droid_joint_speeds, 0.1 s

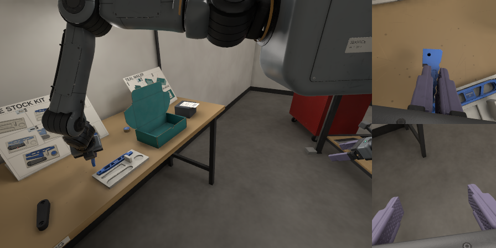R joints -44 -8 42 115 -67 -15 166, 210 -307 11, 65 35 -67, 57 -81 13, 94. L joints -45 104 -65 89 52 -15 -52, 156 746 84, 56 31 -77, 49 -87 0, 11. Torso joints 494. Base. Camera -428 342 509, 89 2 -46, 0 -100 -4

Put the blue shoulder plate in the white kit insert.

[0.00, 0.00, 0.00, 0.00, 0.00, 0.00, 0.00, 0.00, -0.08, -0.11, -0.02, -0.19, 0.33, 0.44, -0.53, 1.00, 0.000, 0.000, 0.000, 0.00]
